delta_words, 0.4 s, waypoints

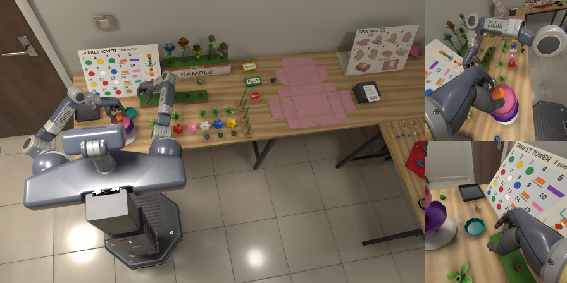R -253 1571 940, -24 91 -35, -82 0 58, 23, tips 15 20 125, 15 73 126, 6 43 74, -10 40 66, -22 39 59. L -349 1463 768, 27 91 -33, -77 0 -64, 15, tips 16 -24 124, 15 -66 126, 7 -44 68, -10 -41 60, -21 -40 54. Base. Camera 1685, 8 91 40, 100 -8 0

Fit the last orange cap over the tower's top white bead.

R right 0 open 52t500465497i500536493m498527535r498507527l501500517 L right 0 close 15t499494499i501507498m500500499r500500500l501500500 B500500500
